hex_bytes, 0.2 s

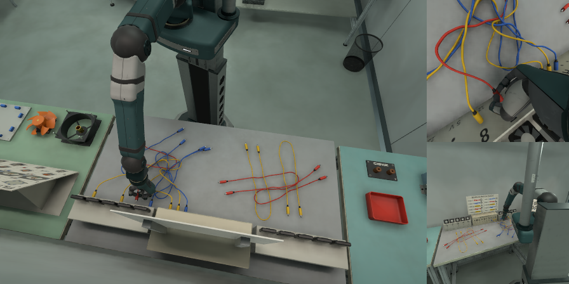R -326 900 195, -64 67 -38, 74 68 -5, 0, tips 17 34 106, 19 55 108, 7 44 63. Base. Camera 943, -1 90 44, 100 1 0

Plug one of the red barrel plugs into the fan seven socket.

7ED7FC8067D58C481FFF5800800800800800800800800800800800800
